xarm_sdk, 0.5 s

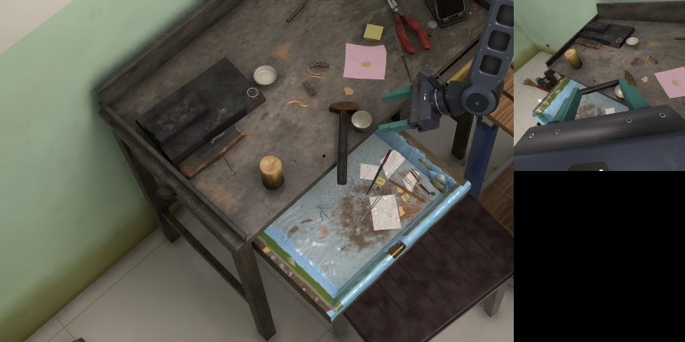R 383 493 161, 67 54 -51, 63 -78 1, 70. Camera -270 1259 1811, 40 -25 -88, -67 -73 -10
arm.set_servo_cartesian([383.5, 493.3, 161.4, 179.3, -59.4, 39.5])
arm.set_gripper_position(541)

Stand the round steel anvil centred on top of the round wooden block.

arm.set_servo_cartesian([437.9, 474.8, 101.0, 180.4, -55.0, 24.7])
